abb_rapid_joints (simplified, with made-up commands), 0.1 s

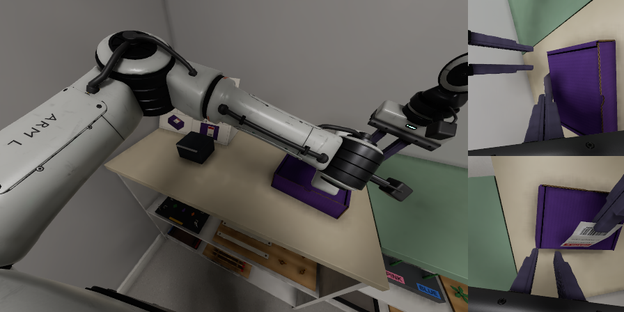R joints 109 45 -103 83 100 -80 -120, 575 -260 1012, 21 9 -97, 38 91 17, 30. L joints 108 -4 -106 96 50 -68 7, 534 -157 1025, 76 -27 -60, -57 20 -80, 0. Torso joints 354. Base. Head 15 42. Camera 151 22 1329, 72 19 -67, 26 -97 0
T_ROB_R: MoveAbsJ [108.5,45.4,-102.6,83.4,99.8,-79.5,-119.6], v10, fine, tool0;
T_ROB_R: g_MoveTo 30.1;
T_ROB_L: MoveAbsJ [107.9,-4.1,-105.7,95.9,50.0,-67.9,6.6], v10, fine, tool0;
T_ROB_L: g_MoveTo 0.0;
Set_torso [353.5];
Set_base [0.0,0.0,0.0];
Set_head [15.0,41.9];

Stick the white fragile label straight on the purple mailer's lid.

T_ROB_R: MoveAbsJ [109.1,39.4,-105.3,81.4,98.6,-79.2,-116.7], v300, fine, tool0;
T_ROB_L: MoveAbsJ [106.6,-4.3,-106.9,98.1,47.6,-68.8,9.4], v150, fine, tool0;
Set_head [14.9,41.9];
